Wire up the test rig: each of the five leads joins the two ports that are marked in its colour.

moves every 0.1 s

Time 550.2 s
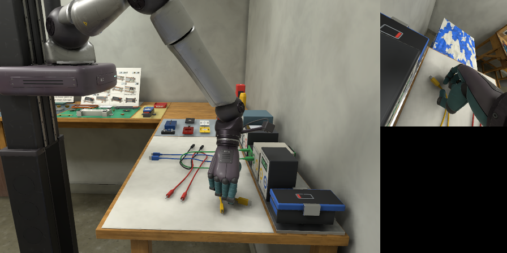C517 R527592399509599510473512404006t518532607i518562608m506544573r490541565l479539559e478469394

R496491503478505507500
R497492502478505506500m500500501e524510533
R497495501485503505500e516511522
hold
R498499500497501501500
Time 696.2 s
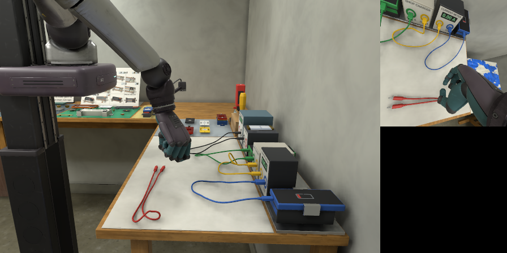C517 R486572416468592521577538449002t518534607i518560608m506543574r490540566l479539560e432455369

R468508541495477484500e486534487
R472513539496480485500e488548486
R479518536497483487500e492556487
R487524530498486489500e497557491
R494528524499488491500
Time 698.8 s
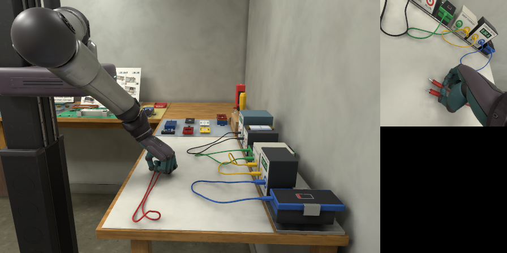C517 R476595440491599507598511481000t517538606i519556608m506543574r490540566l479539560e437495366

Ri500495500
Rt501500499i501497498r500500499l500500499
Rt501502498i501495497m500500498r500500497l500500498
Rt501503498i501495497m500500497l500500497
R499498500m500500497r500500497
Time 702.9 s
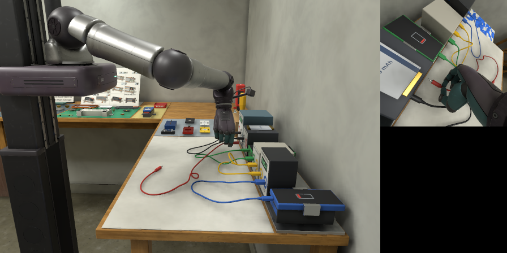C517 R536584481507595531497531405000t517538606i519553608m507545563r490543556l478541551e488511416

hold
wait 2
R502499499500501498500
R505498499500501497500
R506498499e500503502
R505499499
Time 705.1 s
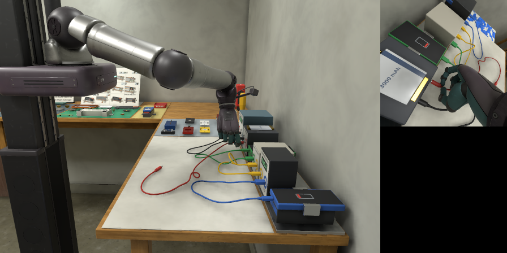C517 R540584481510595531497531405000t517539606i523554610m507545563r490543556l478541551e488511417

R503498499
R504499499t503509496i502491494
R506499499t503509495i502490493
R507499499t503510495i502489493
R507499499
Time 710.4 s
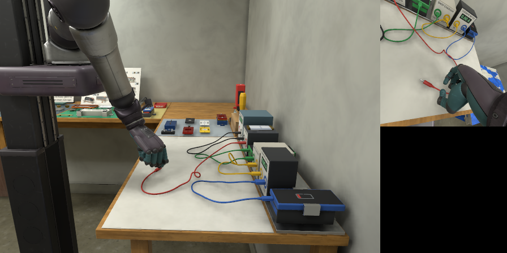C517 R469588437489599512588515454005t517532606i518562608m506543574r490540566l478539560e452479372

hold
R499504503500500500500
hold
hold
hold
R501502503
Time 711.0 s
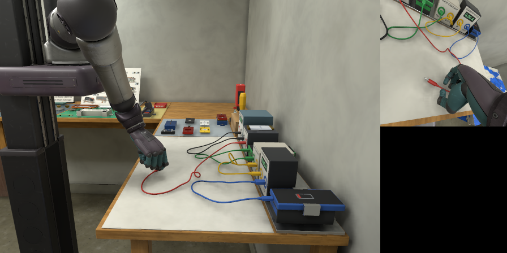C517 R469590439489599512588515455005t517532606i518562608m506543574r490540566l478539560e454483372

R503505505500499500500
R503508505
R502509504
R500509502
R500508501
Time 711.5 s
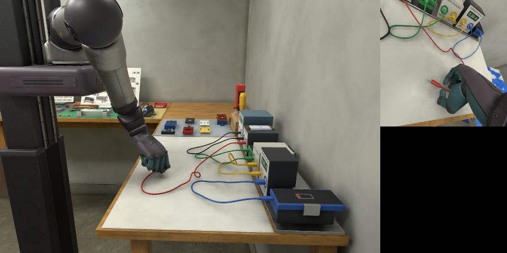C517 R470594440489599512588516455005t517532606i518562608m506543574r490540566l478539560e456486374

R499505501
R499503501
hold
hold
hold
Rt500505500i501495500
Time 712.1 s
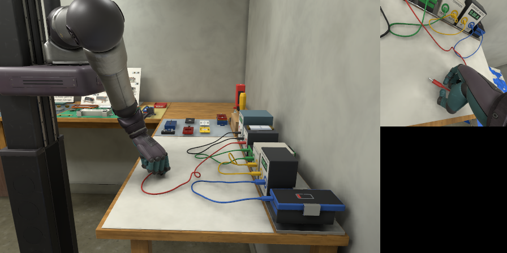C517 R470595441489599512588515455005t517532606i518562608m506543574r490540566l478539560e457488374

hold
Ri500495500
Ri500495500
Ri500495500
Rt500496500i501495500
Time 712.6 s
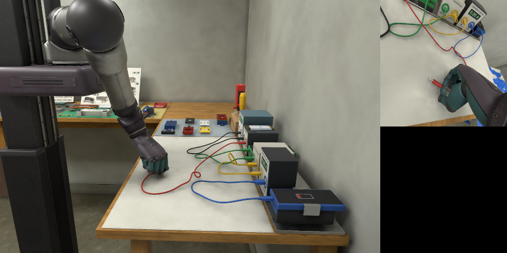C517 R470595441489599512588515455000t517537606i519554608m506543574r490540566l478539560e457488374

Rt500500499i500498499
Rt501502498i501498498m500500498r500500498l501500498
R499499500t501505498i501497498m500500497r500500497
R499496500m500500497r500500497l501500497
R500492500i500496498m500500497r500500497e498493498
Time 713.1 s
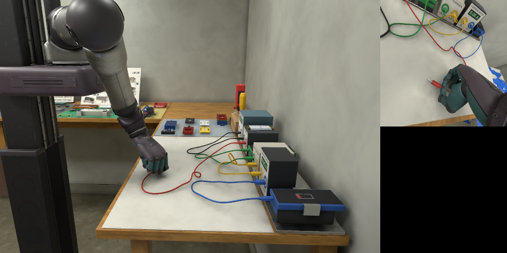C517 R470595441489599512588515455000t518537606i520552608m506543571r490540563l479539557e456488374

R500487500t500505498i500495497m500500497l500500498e496490497
R499482500t501506497m500500497r500501498l500501498
R499478500t500507497i501494497m500500497r500501498
R499480501
Rt501508496i502493496m500501498r500501498l500501498
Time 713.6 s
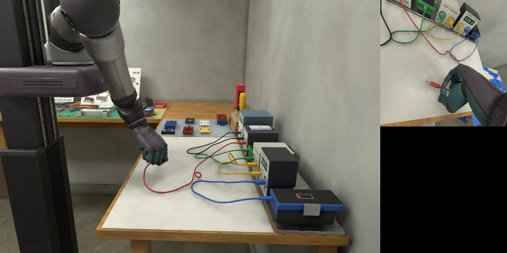C517 R470587441489599512588515455000t518537606i519552608m506543567r490541560l479540555e455481373

Rt501509496i502492495m500501498r500501498
R499499500
Rt501508496i499493496m500501498r500501498l500501498
Rm500501498r500501498
hold
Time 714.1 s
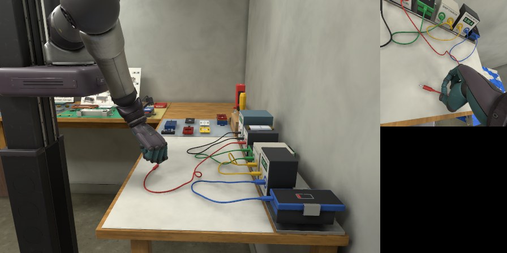C517 R470586441489599512588515455000t517541605i519550607m506545563r490542557l478542552e455480373

Rt502508496m500500499r499501498
Ri502492495
hold
Rt502505498i501495497m500501498r500501498l500500498e501500501
R499501500t501500500i500499499l500500499e501501500
Ri500500499m500499501r500500501l501499501e502501501
Rm500498504r500499504l501499503e503499500
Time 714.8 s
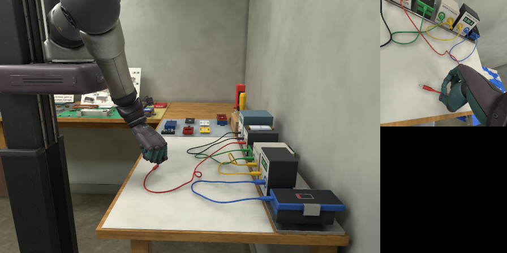C517 R470587440489599512588515455000t517540605i519551608m506546562r490543555l478542550e456480373

Ri501499499m500499505r500498504l501499503e502500502
R499499501m500500504r500499503l500499503e501499501
Re501497502
Rr500500501e502497502
hold
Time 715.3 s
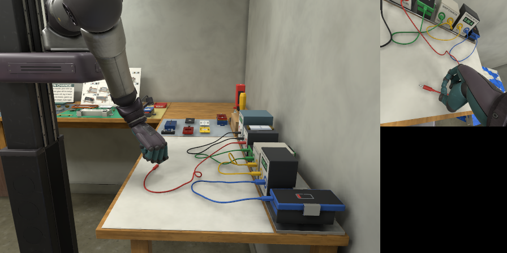C517 R470586441489599512588515455000t517540605i520551607m506544567r490542560l478540554e456479374

R499500500m500499501
Rl501500500
Ri500498499
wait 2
R498502501499498498500r500500501
R497504502498495495500t501499500i500502500m500500502r500500502l500500502
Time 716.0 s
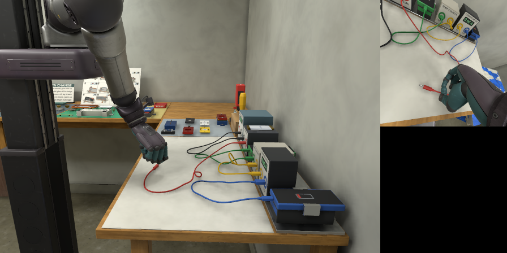C517 R470587441489599511588515456000t517540605i520551607m506543568r490542560l479540554e457479374

R495506504497493492500t500495501i499508501m500500504r500498503l501498503
R494507505496492491500t500492501i499511501m500500506r500498504l501498503
R494508504496492491500i498508500l500499503
R495507503497493493500t501497500r500500502e509513509
R497504503498495495500r500500502
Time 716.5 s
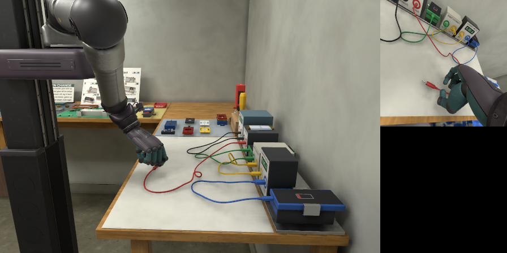C517 R469590442500600506594502465005t517532606i518562608m506543574r490540565l479538559e458487376

hold
R499501501
R499500500
Rt499500500
hold
R500501501
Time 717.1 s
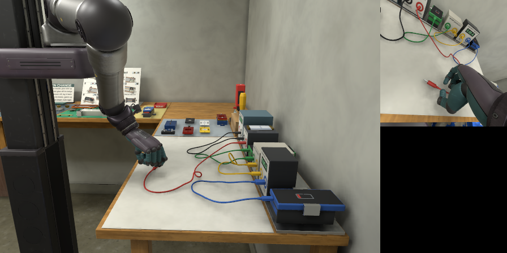C517 R469590442502600505595500468005t517532606i518562608m507543574r490540566l478539559e460488377

R500505503
R500508505
R500510505
R500510503
R500509502
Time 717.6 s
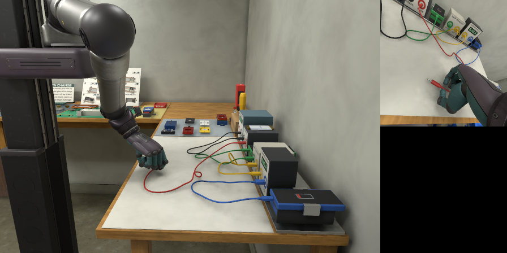C517 R469594444502600505595500468005t517532606i518562608m507543574r490540566l478539559e460491379

R500506501
R499504501
R499502500
hold
hold
Rt500505500i500495500
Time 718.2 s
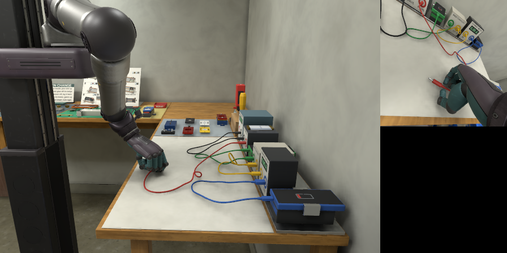C517 R469596444502600505595500468005t517532606i518562608m507543574r490540566l478539559e461493379

hold
Ri500495500
Ri500495500
Ri500495500
Rt500501500i500495500
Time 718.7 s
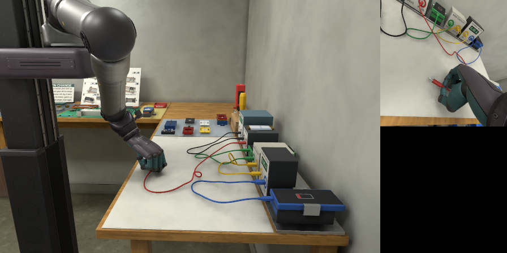C517 R469596444502600505595500468000t517537606i519555608m507543574r490540566l478539559e461492379

Rt500499499i500498499
Rt501505497i501494496m500500498r500501498l500501499
Rt501509495i502491494m500500497r500500497l501500497
Rt501510496i502491495m500500497r500500497l501501497
Rt501509496m500500497r500500497
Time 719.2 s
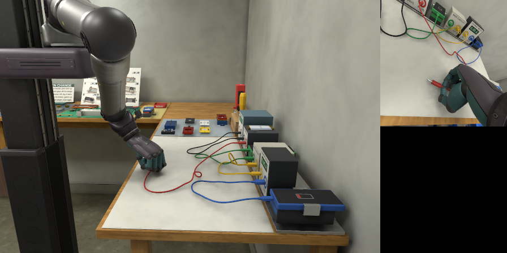C517 R469596444502600505595500468000t517538606i519553607m507543572r490540563l479539557e461493379

Rt501508496m500500497r500500497l501501498e509496505
Rt501505498i501494497m500500497r500500497l500500498e518493511
Rt500503499i500496498m500500497r500501498l500500498e524491516
R499499500l500501499e522491515
R499496500
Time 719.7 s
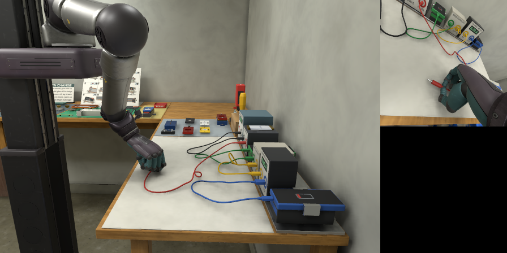C517 R469596444502600505595500468000t517537606i519553608m507543567r490541560l479540554e467490384

R499492500t501505498i501495497
R499487500
R499483501t501504498m500500501r500500501l500499501
R500479500
R500481501
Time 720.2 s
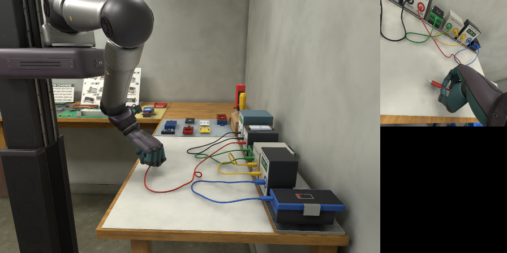C517 R469591444502600505595500467000t517538606i519553608m507543567r490541560l479540554e469485384

R500487500
hold
R499498500
hold
hold
R506494506500501500500
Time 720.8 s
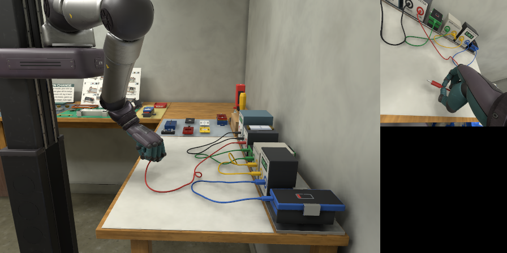C517 R469587444502600505595500468000t517537606i519553608m507543568r490541561l479540555e469482384

R515488513500503501500
R524482521501507501500e508496507
R530479527501510501500e511499510
R533480534501514501500e515510516
R535482541502517502500e518520524
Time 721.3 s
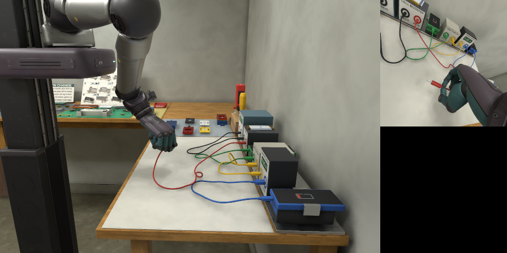C517 R478581451501600506591501459000t517537606i519553608m507543568r490541561l479540555e473482388

R535487547502521502500e521532532
R535491551503523502500
R533495553503525502500
R532497553503527502500
R530498552503528502500e521530554
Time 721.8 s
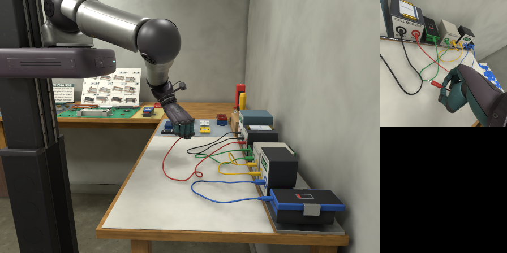C517 R495576474500600509570507429000t517537606i519553608m507543568r490541561l479540555e483497404

R529499551504528501500e525512559
R529499552504527501500e530490564
R530499553504527501500e528483566
R531498553504527500500e522483564
R531498553505527500500e514492562
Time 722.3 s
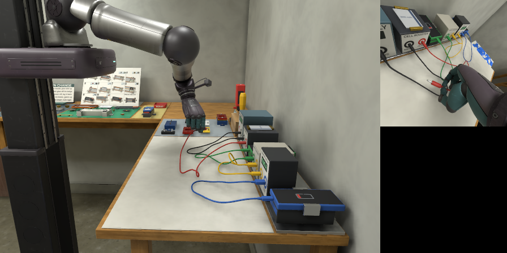C517 R508577498503599514535512407000t517537606i519553608m507543568r490541561l479540555e494496432

R532498552504526500500e507500558
R532499551504524500500e501507556
R531502547504520499500
R530505542503517499500
R529510532503514499500
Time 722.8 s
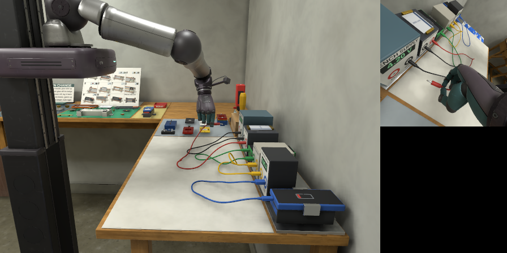C517 R523577520509598517502517401000t517537606i519553608m507543568r490541561l479540555e495497456

R527515523502511499500
R526518512502508499500
R524517504501506499500
R521512500
R517506499
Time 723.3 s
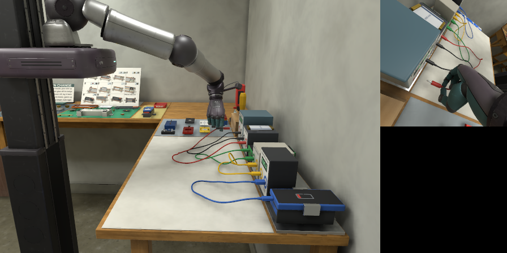C517 R534584526511598517489519402000t517537606i519553608m507543568r490541561l479540555e492500470

R511501499
hold
hold
hold
R503498498500502501500
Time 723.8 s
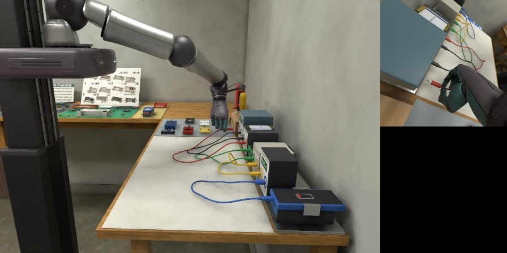C517 R537585526512598518489519402000t517537606i519553608m507543568r490541561l479540555e491500472

R506498498500503502500
R508498498
R506499499
R505499499
R504498499
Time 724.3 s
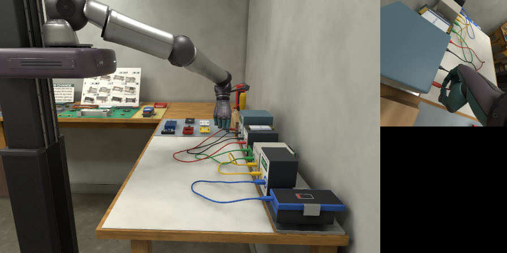C517 R540585526510598517486518403000t517537606i519553608m507543568r490541561l479540555e490500475

R504498499
R503498498
hold
R501498498
hold
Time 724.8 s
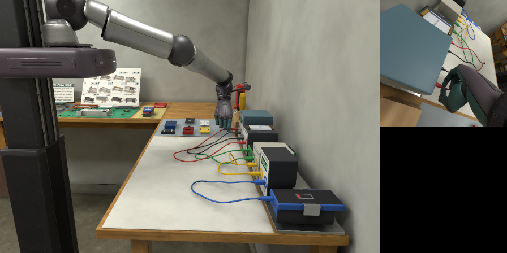C517 R542584526510598517486519403000t517537606i519553608m507543568r490541561l479540555e490499476

hold
hold
R502499499
R504499499
R505498499
R506498498
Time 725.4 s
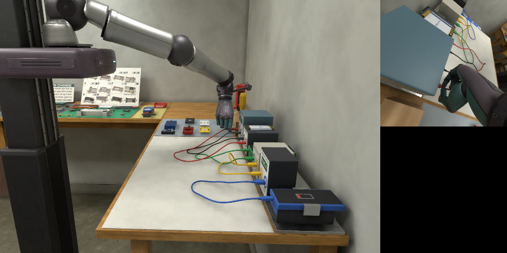C517 R543584526510598517486518403000t517537606i519553608m507543568r490541561l479540555e490499477

R507498498
R507498498
R507498499
R507498498t502505498i501494497r499501499
R507498498t502506497m500501499l500501499
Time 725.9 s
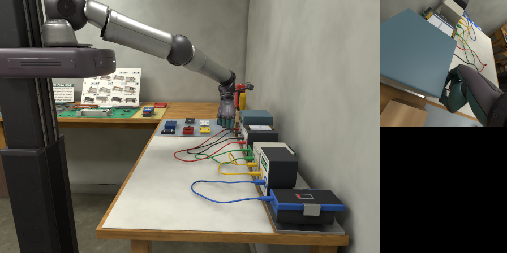C517 R545584525510598517486518403000t516538606i519553608m507543568r490541560l479540555e489499479

Rt502507497i501493496r500501498
hold
Rt502508496i502491495m500500498l501500499
Ri502490494r500501498l500500498
Rt502509495m500500498l500501498
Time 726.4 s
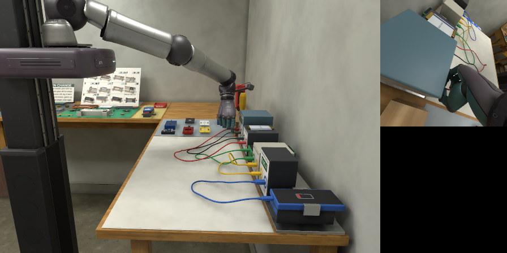C517 R545584526510598517486518403000t517538606i520553609m507544565r490542558l478541552e489499480

R502498498
R499499498i501489493m500501498r499500499
R497499498t502508495i501490494m500500499
Rt501503497i500498496m500499504r500499502l501498502
R497499498t501497500i499506499m500498507r500498506l501497504
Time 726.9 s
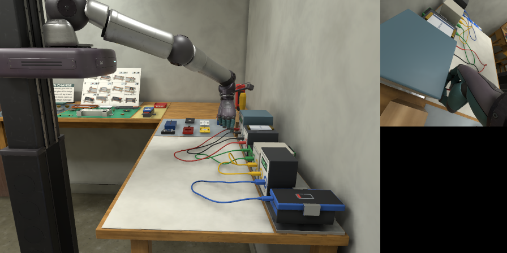C517 R545584525510598517486519403000t517537606i519553608m507544566r490542558l479540553e489499478

Rt501495501i499508500m499499509r500499505l500499504
Rt501495501i499508501l500499503
Ri499504500m500501503r500500502
Rt500499500i500501500m500501502r500500502l501500502
Rr500500502l501500502
Rr500500502
Rl500500502
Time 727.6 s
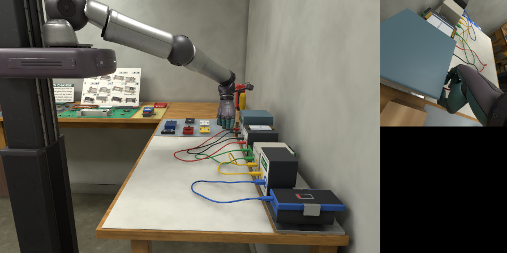C517 R544584525510598517486518403005t518532607i518561608m506544574r490541565l479539559e489499478

hold
Rr500499501
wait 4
R499499498
hold
hold
hold
R498489497t500497500i499503500
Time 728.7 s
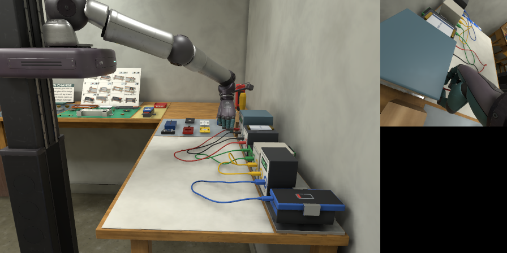C517 R544584525510598517486518403005t518532607i518561608m506544574r490540566l478539560e490499478

R495479496
R486468495
R475463496499500500500
R462460497498500500500e511489472
R454459499497500501500t500501500i500499500e510483479
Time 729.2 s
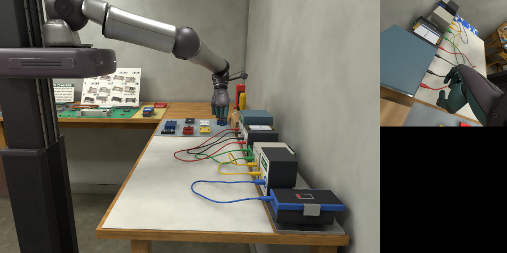C517 R535570524510598516486517402009t518530607i517564608m506544575r490540566l478539560e494494467

R451462500496500501500e509472486
R452465501496500501500e508461494
R456470500e507457501
R461473500497500501500e504458504
R467477499e502463506
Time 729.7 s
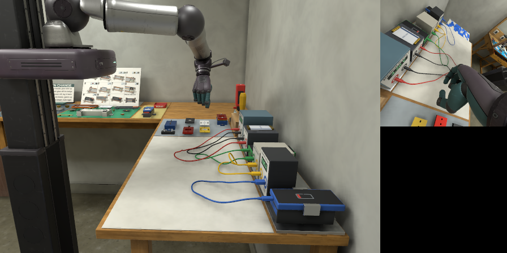C517 R517557524510599511487513402008t518531607i518564608m506544575r490540566l478539560e498479463

R472481500
R482488500
R491494499500501501500
Re499492505
Re499491504
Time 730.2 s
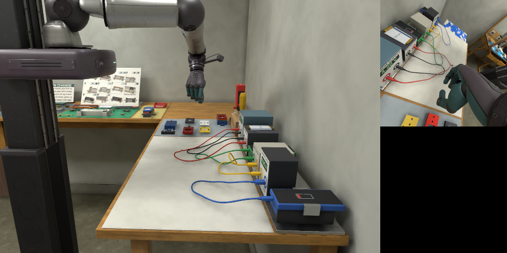C517 R511553524509599510486512402008t518531607i518564608m506544575r490540566l478539560e498472464

hold
hold
hold
hold
hold
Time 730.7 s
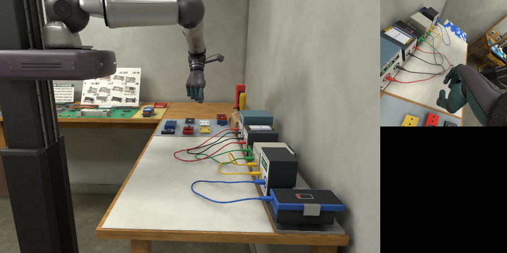C517 R511553524509599510486512402008t518531607i518564608m506544575r490540566l478539560e498470464

hold
hold
hold
hold
hold
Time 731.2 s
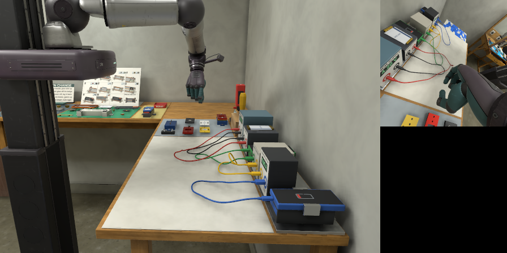C517 R511553524509599510486512402008t518531607i518564608m506544575r490540566l478539560e498470464

done
